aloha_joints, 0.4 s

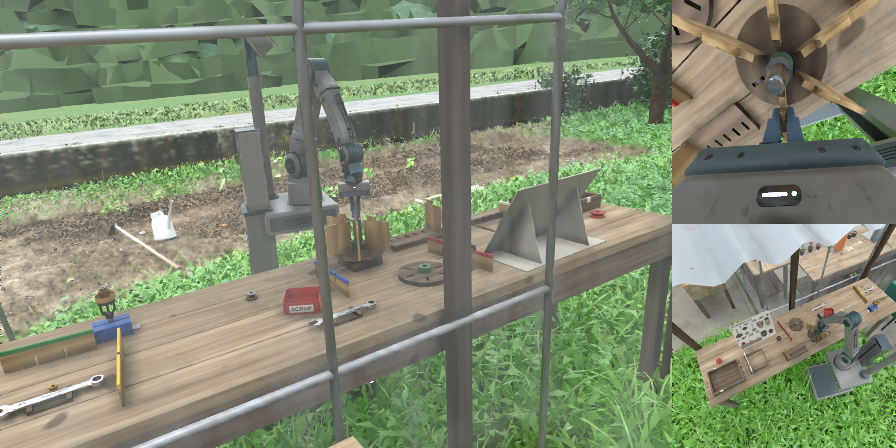R joints 64 17 -7 133 4 30 -148, 180 -335 969, 0 0 -100, -96 27 0, 7. Torso joints 572. Base. Camera -288 -1989 1464, 22 93 -29, 96 -25 -9
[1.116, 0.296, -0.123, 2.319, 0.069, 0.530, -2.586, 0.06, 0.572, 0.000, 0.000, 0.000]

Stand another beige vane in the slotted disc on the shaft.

[1.116, 0.296, -0.123, 2.319, 0.069, 0.529, -2.586, 0.20, 0.572, 0.000, 0.000, 0.000]
